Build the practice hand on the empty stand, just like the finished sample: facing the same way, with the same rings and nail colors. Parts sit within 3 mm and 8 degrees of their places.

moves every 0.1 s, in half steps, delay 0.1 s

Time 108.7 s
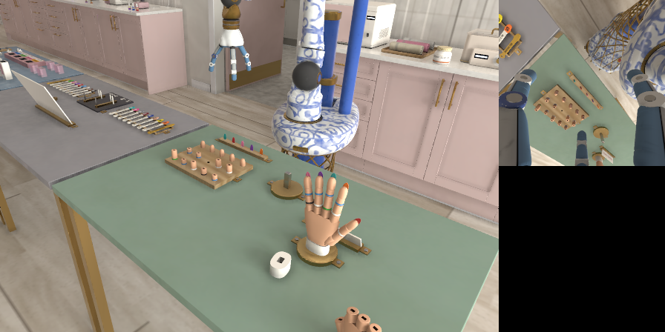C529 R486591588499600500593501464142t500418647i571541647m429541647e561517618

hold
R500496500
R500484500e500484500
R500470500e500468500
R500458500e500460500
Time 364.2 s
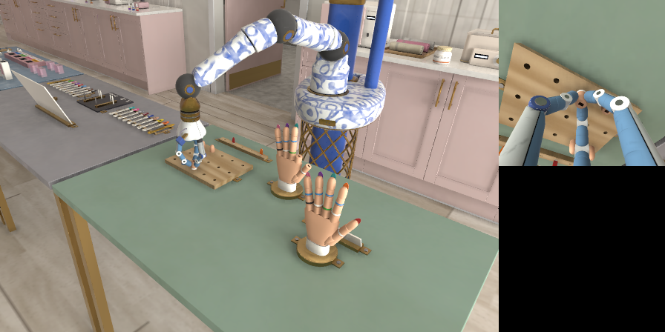C529 R458645511500600499426501568012t500485646i511506646m487508646e525545537

R510460496501500502500
R519444493
R535430485501500502500
R550422478
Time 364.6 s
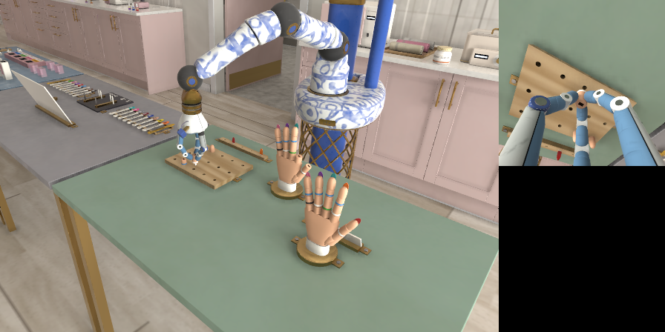C529 R461635510499600499426500568012t500485646i511506646m487508646e531536536

R561418473503500501500
R564420471504500502500i482491489m518488488
R566422470
R570424468503500501500
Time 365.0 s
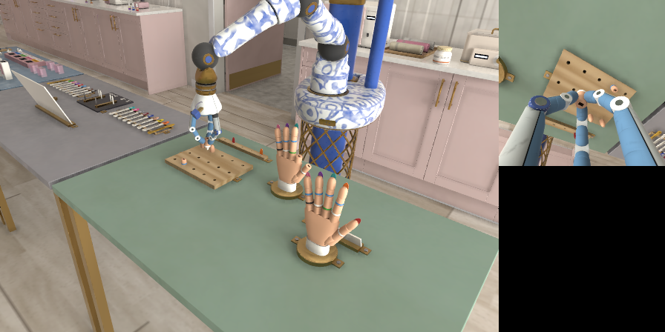C529 R476616504497600500426497568012t500485646i511506646m487508646e545522536

R571424469503500501500
R571424467504500502500e566464503
R571426467
R571426467503500501500
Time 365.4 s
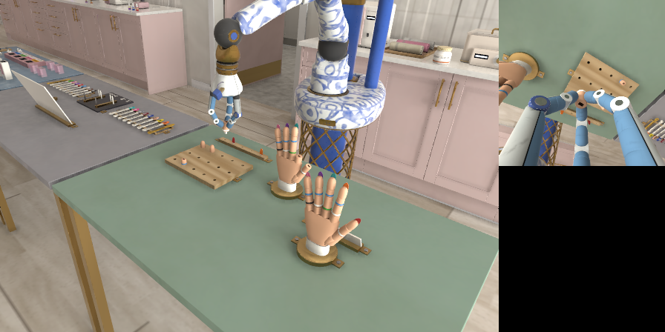C529 R490601498495600502426495568012t500485646i511506646m487507646e559513538

R571426469503500501500
R572426468504500502500
R571426467
R571428467503500501500
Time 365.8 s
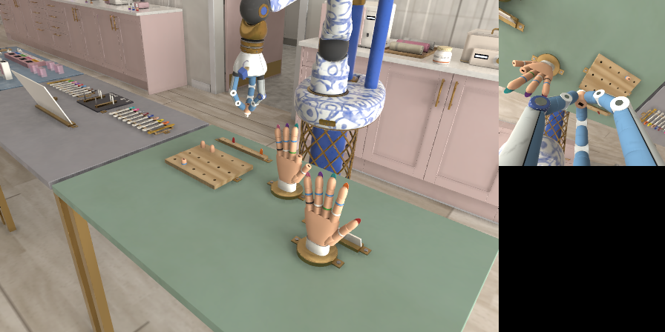C529 R507583490493600504427493568012t500485646i511506646m487507646e570506542

R570428468504500500500
R571428467503500501500
R574432467503500501500
R573438470504500502500
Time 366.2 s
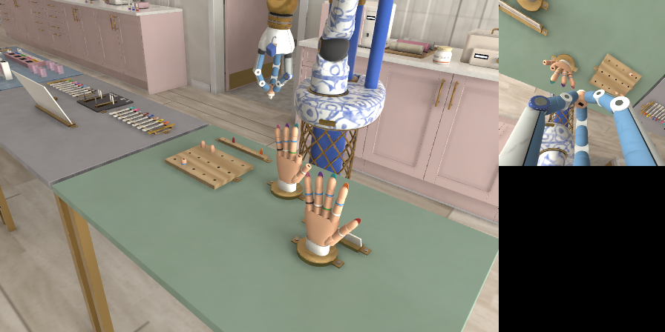C529 R523567484492600506427490568012t500485646i511506646m487507646e577504544

R569456470
R562480475503500501500
R552510481503500501500
R542538485
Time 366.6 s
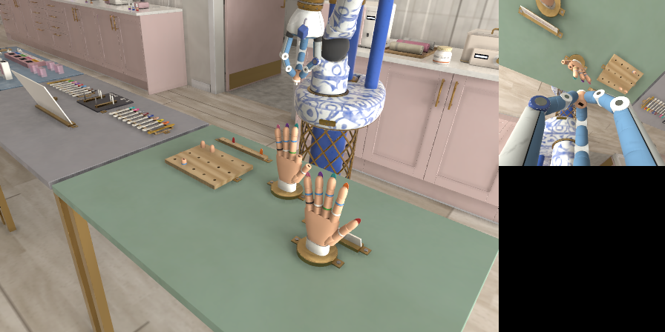C529 R535562479490599507427488567012t500485646i511506646m487507646e582504544

R530568491
R519590497501500502500i483491490
R509600504
R504604507
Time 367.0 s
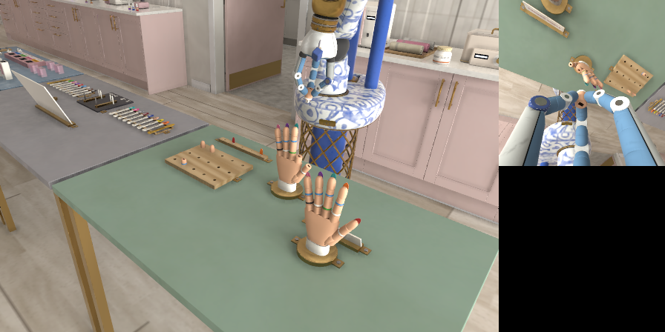C529 R542581477490599509427486567012t500485646i511506646m487507646e586506541

R496602509e512520478
R494598509
R493582507
R493566507500502500500
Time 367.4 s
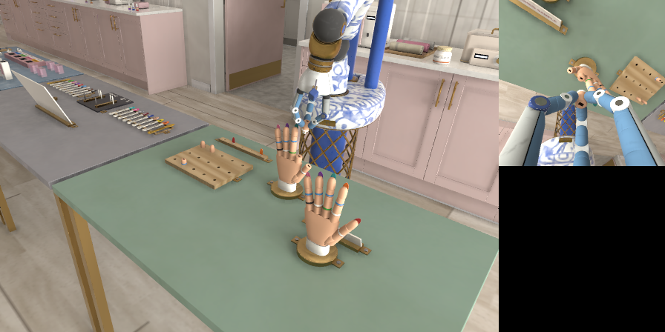C529 R541602478490599509427487567012t500485646i511506646m487507646e588511536

R494546506
R498526504
R499510503
R498502501
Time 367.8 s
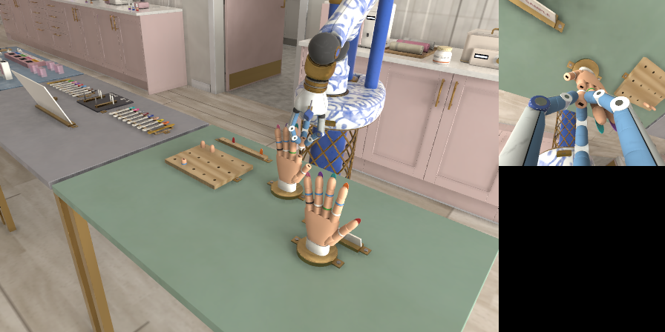C529 R540609479490599509428487568012t500485646i511506646m487507646e588513534

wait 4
R500500500
hold
hold
R500500500500498500500
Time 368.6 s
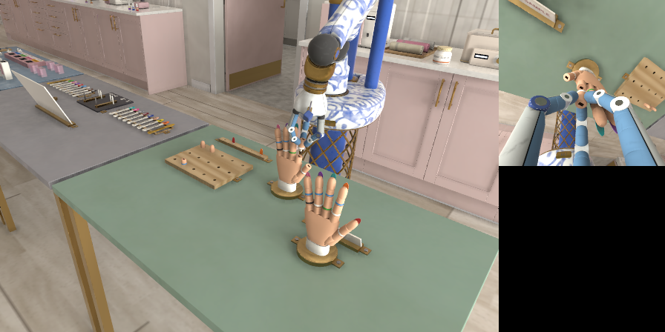C529 R540609479490599509428487568012t500485646i511506646m487507646e587513534

R500502500500496500500t499515492i484490490
R499506503501492497500
R499508503501490497500
R498506501501490497500
